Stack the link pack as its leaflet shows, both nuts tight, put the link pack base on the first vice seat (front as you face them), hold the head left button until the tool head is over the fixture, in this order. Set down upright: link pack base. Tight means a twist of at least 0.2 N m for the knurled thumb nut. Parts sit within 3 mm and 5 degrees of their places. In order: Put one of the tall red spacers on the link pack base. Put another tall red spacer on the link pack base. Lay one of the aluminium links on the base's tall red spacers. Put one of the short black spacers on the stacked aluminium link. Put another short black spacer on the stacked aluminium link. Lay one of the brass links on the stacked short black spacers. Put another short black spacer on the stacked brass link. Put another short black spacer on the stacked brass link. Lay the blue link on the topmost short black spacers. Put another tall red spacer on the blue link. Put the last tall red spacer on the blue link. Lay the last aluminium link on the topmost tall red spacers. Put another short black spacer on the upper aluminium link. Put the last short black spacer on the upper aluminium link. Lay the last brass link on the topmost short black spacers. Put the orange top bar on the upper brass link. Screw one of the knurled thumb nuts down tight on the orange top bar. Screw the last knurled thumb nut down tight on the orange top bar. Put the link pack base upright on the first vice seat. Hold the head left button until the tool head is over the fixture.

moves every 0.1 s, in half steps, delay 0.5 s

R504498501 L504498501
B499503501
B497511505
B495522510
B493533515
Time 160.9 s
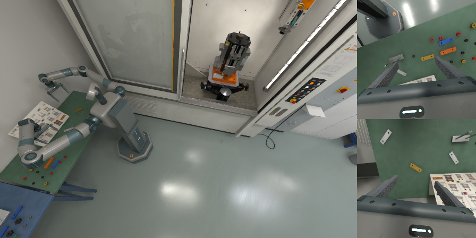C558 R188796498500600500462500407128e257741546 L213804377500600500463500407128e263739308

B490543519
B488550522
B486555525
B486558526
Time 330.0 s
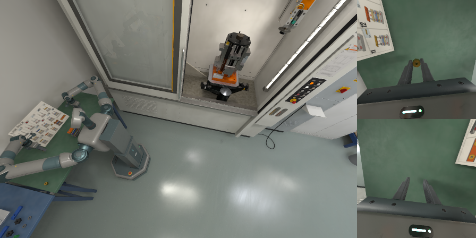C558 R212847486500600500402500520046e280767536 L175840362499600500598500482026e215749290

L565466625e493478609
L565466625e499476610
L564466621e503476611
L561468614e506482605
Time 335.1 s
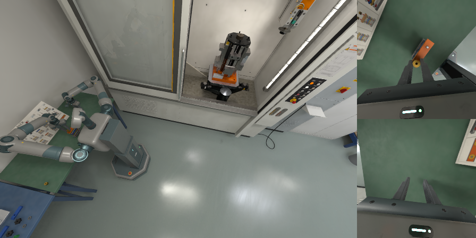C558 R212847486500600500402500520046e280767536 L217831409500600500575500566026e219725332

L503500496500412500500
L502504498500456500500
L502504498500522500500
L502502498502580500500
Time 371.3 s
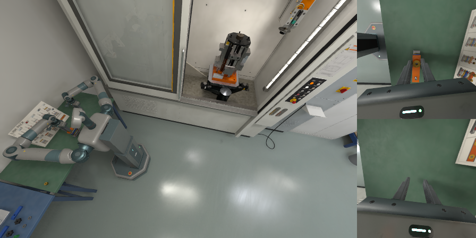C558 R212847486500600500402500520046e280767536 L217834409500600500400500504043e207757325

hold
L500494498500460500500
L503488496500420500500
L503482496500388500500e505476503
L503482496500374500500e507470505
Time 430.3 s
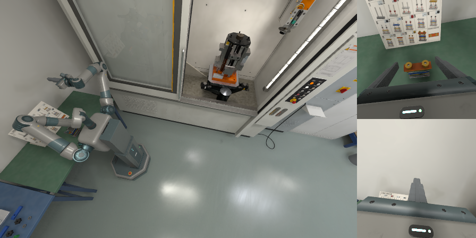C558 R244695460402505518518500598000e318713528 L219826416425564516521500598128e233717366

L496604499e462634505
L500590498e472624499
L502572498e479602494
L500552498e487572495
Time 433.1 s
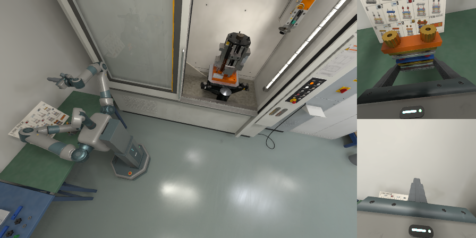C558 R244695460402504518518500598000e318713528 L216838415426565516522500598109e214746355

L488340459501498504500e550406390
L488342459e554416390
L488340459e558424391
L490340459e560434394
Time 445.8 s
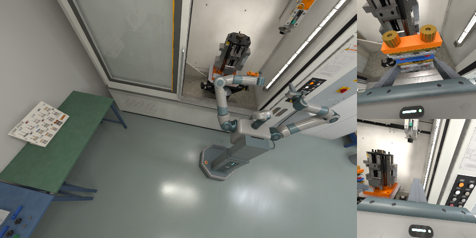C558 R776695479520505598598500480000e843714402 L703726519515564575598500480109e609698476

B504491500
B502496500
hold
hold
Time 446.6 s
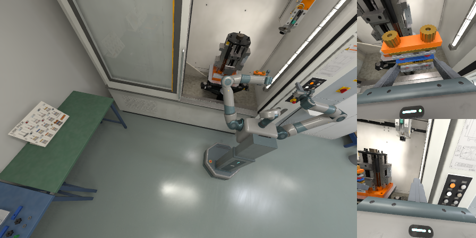C558 R790695482520505598598500480000e857714405 L717726522515564575598500480109e623698479

hold
hold
hold
hold
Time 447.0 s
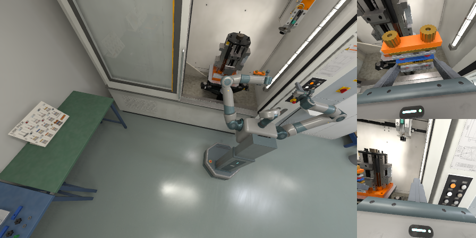C558 R790695482520505598598500480000e857714405 L717726522515564575598500480109e623698479

R524518492496500501500 L496492511
R551540490489500502500 L494494531
R584564488481500504500 L491498555
R605580486476500506500 L492500574
R615590484475500505500e567618440 L488502593
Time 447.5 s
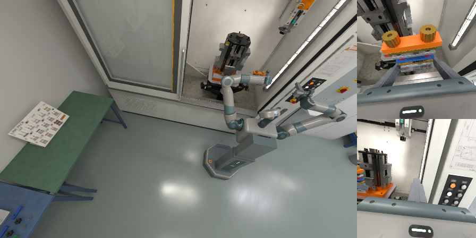C558 R790695482520505598598500480000e857714405 L717726522515564575598500480109e623698479

R620594481475500505500e561624430 L487502608
R620594481473500505500 L483502619504500499500
R618594480472500507500 L481504625
R616592480472500507500 L481502625e503540537
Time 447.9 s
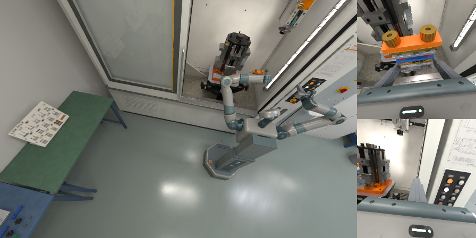C558 R801703481520513597598500480000e865725401 L716727529515565575598500480109e622701482

R612588481475500505500 L483502619e506536534
R597576483479500504500 L484500603e508530530
R579560483483500503500 L487496587506500499500e511526527
R547538487 L489494567e510520520
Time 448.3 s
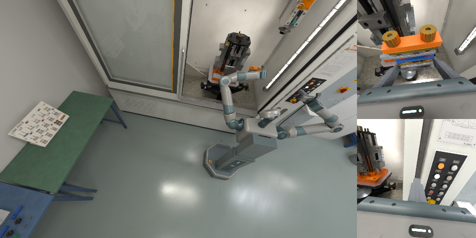C558 R820718479519527594598500480000e874745390 L714729548515565575598500480110e622707489

R522518490494502501500 L490494551e511516516
L492490529e508508510
Le505504505
hold
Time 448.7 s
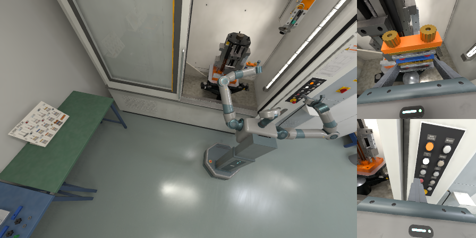C558 R837731477518540590598500481000e878760381 L712732567515565575598500480109e623713494

hold
hold
hold
hold
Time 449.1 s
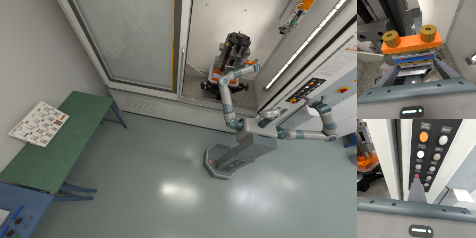C558 R840734477518542589598500480000e878763379 L711732574515564575598501480109e624715496

R497496495 L495488495
hold
hold
hold
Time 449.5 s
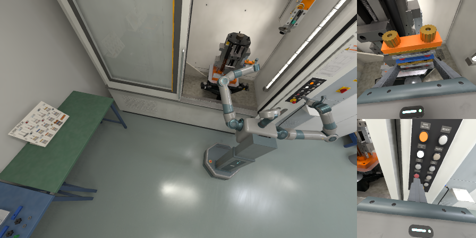C558 R840734476518542589598500480000e878763379 L711732574515564576598501480109e624715496

R497496495 L497488493
hold
L497488493
R497496495
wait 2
L484496499
L470506506
L452518515
L439526521
L428532526500500498500e447534502
L418538531e441540501
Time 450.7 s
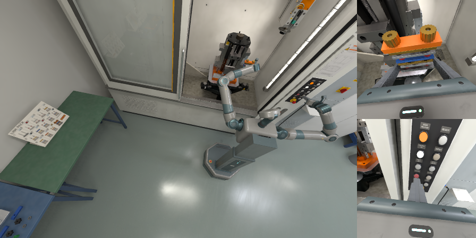C558 R840734476518542589598500480000e878763379 L711732574515564576598500480109e623715496

L409544535500500500500e435546499
L405550538e433550497
L406548545e441552499
L415544550e453548501
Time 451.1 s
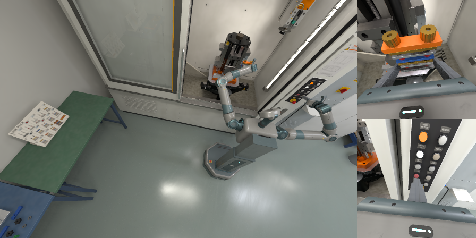C558 R840734476518542589598500480000e878763379 L704736578515563576598501480109e616719497

L432532556e472540507
L453522560500500500500e493530513
L475510556e513518519
L492500551e524510521
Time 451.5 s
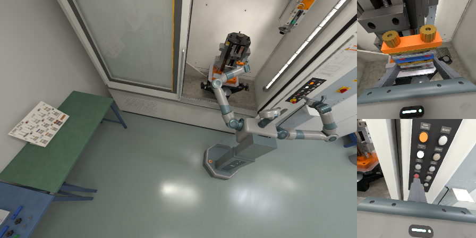C558 R840734476518542589598500480000e878763379 L690745584515564575598500480109e606727496

L504492542e529504520
L509486536e529502518
L508486532e531502518
L508484532e531502518
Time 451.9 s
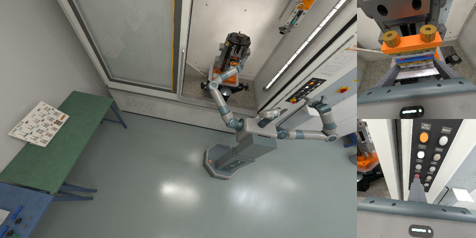C558 R840734476518542589598500480000e878763379 L680752594515565574598500480109e603733497

L510486533e533502519
L508486530e531502518
L508492524e526504515
L503496515e518504512
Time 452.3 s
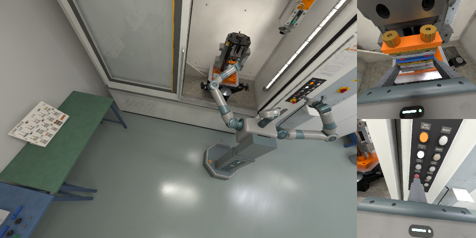C558 R840734476518542589598500480000e878763379 L680753602515566574598500480109e607733500

Le511504508
hold
L499492496
hold
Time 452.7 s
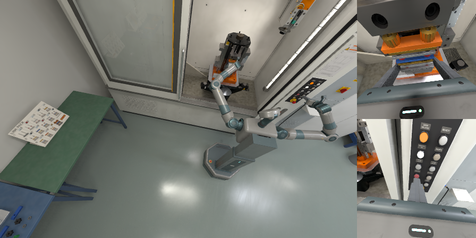C558 R840734476518542589598500480000e878763379 L681753609515566574598500480109e611734503

hold
hold
hold
hold
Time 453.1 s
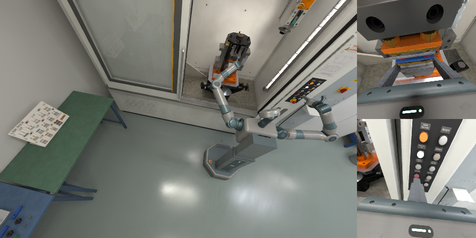C558 R840734476518542589598500480000e878763379 L681754610515565574598500480109e612734503

L498500498500500500518
hold
hold
L498508500
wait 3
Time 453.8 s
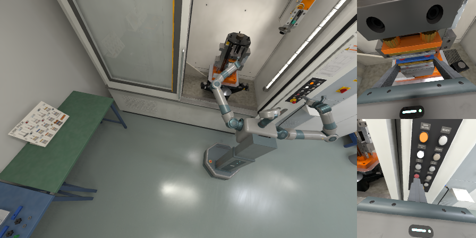C558 R840734476518542589598500480000e878763379 L682753610516564575598500479127e612734504

hold
hold
hold
hold
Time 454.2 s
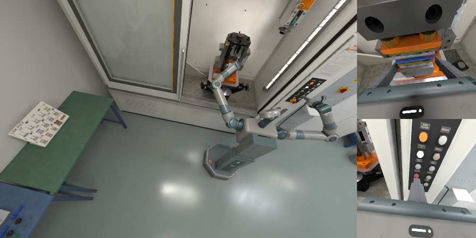C558 R840734476518542589598500480000e878763379 L682754611516565575598500479127e612735504

hold
hold
L498500500
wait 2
L491496472
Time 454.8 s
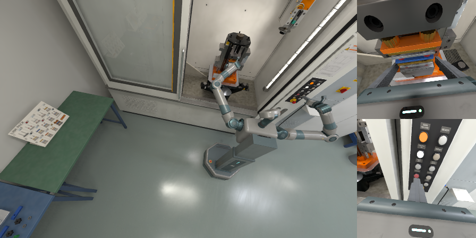C558 R840734476518542589598500480000e878763379 L682754610516565574598500480127e612735504

L487492444502500500500
L479484410506500499500e436490461
L475472389511502496500e421490448
L477450381522504492500
L482428382531506490500
L488406387537508487500
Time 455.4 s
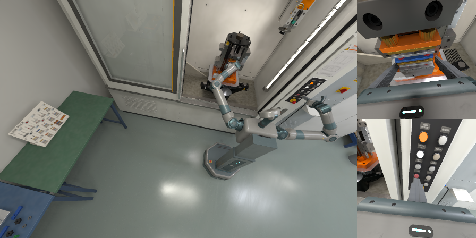C558 R840734476518542589598500480000e878763379 L681754608515565575598500480127e610735503

L493394393542508486500
L494386397542508484500e436502444
L494382397544508484500e443504448
L494382397544508486500e451500450
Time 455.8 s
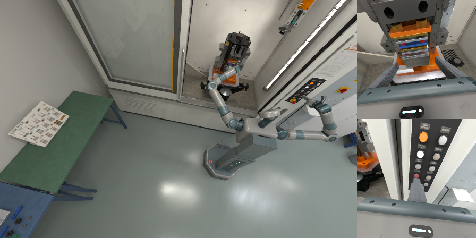C558 R840734476518542589598500480000e878763379 L678747590518556581598500478127e596734493

L494382395544508486500
L494382395544508486500
L494380395544508484500
L492380395546508485500e469504463
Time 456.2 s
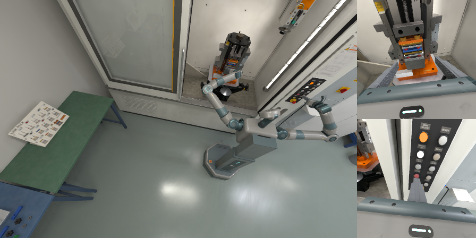C558 R840734476518542589598500480000e878763379 L677731574525534590597498474127e585734484

R500498502 L490382394546508485500e472502464
R502498519 L491382392545508487500e476500467
R508498540 L491382390544508486500e481500472
R513500560 L493384393544508486500e486498477
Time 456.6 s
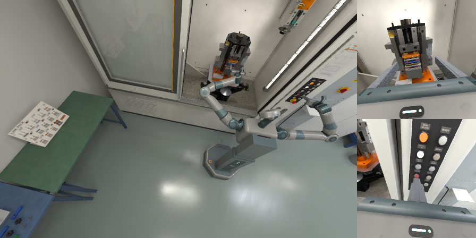C558 R840734476518542589598500480000e878763379 L677712558531510595595497469127e578735477

R515500568 L493392399542506486500e489496482
R514498562 L493406413537506487500e491496484
R511500549 L492424427531504490500
R506498530 L493450452520504494500
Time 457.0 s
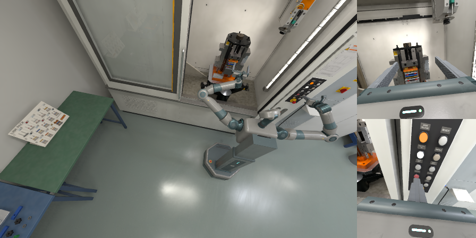C558 R841734479518542589598500480000e878762380 L676693541534484593594498465127e574735471

hold
hold
hold
hold
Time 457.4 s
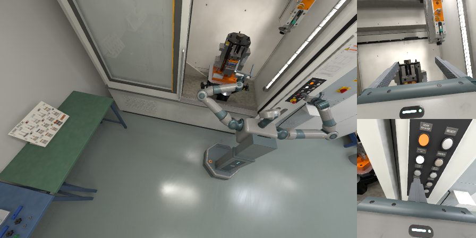C558 R843734489518543589598500480000e878760385 L675678527535463586592499462127e572734468

hold
hold
hold
R498498498
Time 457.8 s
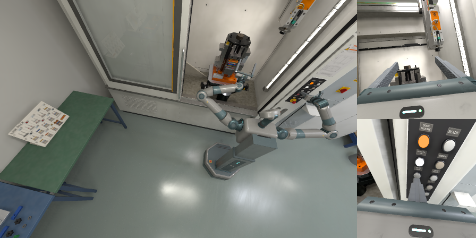C558 R844734491518542589598500480000e878759385 L675675524536459584592500461127e572734468

hold
hold
R500498508
R503498515 L499498496
R504498521
R504498519
R502498513
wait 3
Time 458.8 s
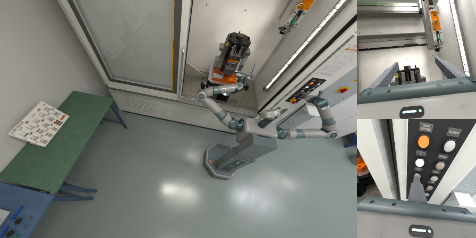C558 R844734493518542589598500480000e878759386 L675675524536459584592500461127e572734468

hold
hold
hold
hold
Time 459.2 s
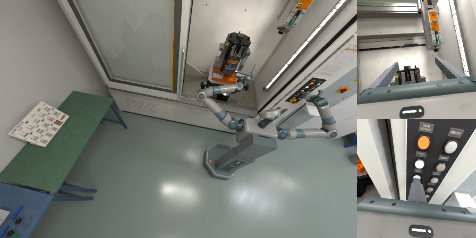C558 R844734494518542589598500480000e878759387 L675675523536459584592500461127e572734468

hold
hold
hold
hold
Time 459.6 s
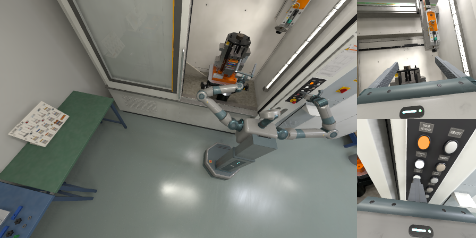C558 R844734494518543589598500480000e878758387 L675675524536459584592500461127e572734468

hold
hold
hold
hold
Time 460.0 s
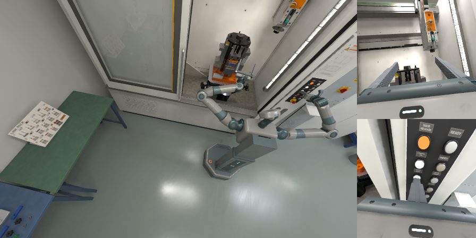C558 R844734494518543589598500480000e878758387 L675675523536459584592500461127e572734468

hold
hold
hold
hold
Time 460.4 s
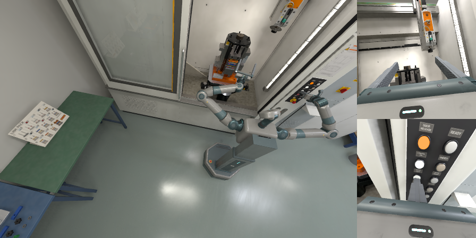C558 R844734494518543589598500480000e878758387 L675675523536459584592500461127e572734468

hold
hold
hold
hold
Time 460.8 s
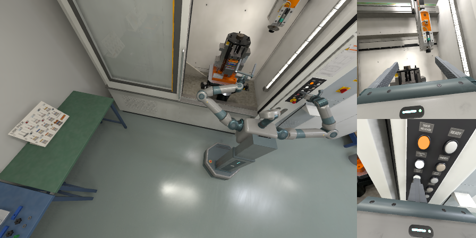C558 R844734494518543589598500480000e878758387 L675675523536459584592500461127e572734468

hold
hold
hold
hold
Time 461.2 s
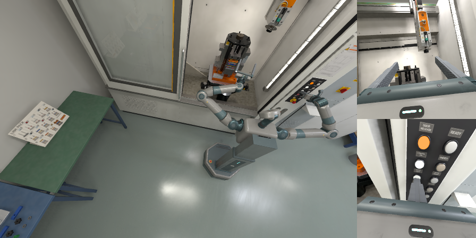C558 R844734494518543589598500480000e878758387 L675675523536459584592500461127e572734468

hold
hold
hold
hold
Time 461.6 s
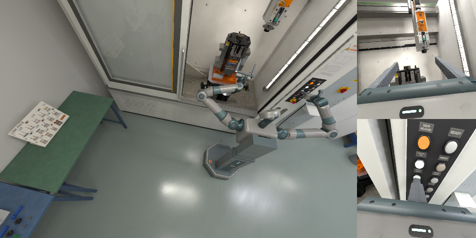C558 R844734494518543589598500480000e878758387 L675675523536459584592500461127e572734468

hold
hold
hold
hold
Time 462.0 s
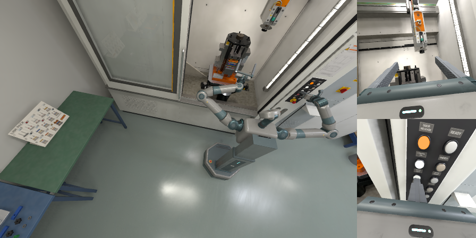C558 R844734494518543589598500480000e878758387 L675675523536459584592500461127e572734468

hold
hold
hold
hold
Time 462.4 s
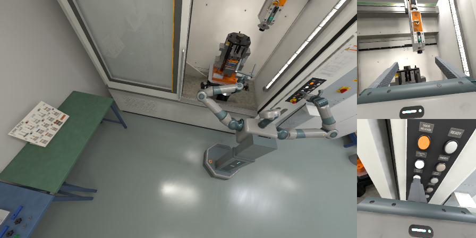C558 R844734494518543589598500480000e878758387 L675675523536459584592500461127e572734468

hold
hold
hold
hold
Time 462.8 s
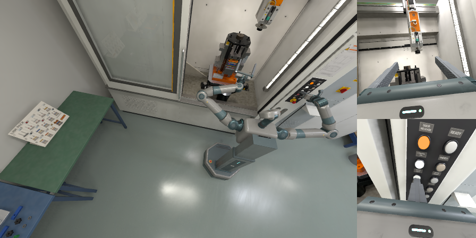C558 R844734494518543589598500480000e878758387 L675675523536459584592500461127e572734468

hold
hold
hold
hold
